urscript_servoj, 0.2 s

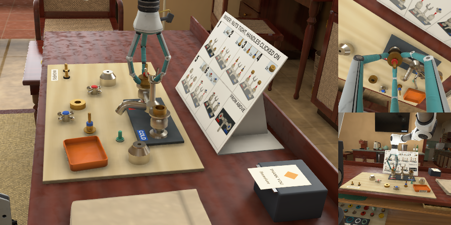R joints 67 29 -71 54 -111 84 -60, 662 -199 106, 0 0 -100, -12 -99 0, 40, tips 0 -26 199, 23 14 199, -23 14 199. Torso joints 434. Base. Camera 298 -1375 626, 31 83 -45, 94 -33 6
servoj([1.1753, 0.5137, -1.2412, 0.9503, -1.9309, 1.4654, -1.0487])
rq_move(197)
set_thumb([0.000, -0.026, 0.199])
set_index([0.023, 0.014, 0.199])
set_middle([-0.023, 0.014, 0.199])
set_torso([0.434])
set_base([0.000, 0.000, 0.0000])

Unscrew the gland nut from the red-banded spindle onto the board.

servoj([1.1940, 0.5163, -1.2828, 0.9450, -1.8982, 1.4485, -1.6303])
rq_move(218)
set_thumb([0.000, -0.012, 0.195])
set_index([0.007, 0.002, 0.193])
set_middle([-0.005, 0.003, 0.194])
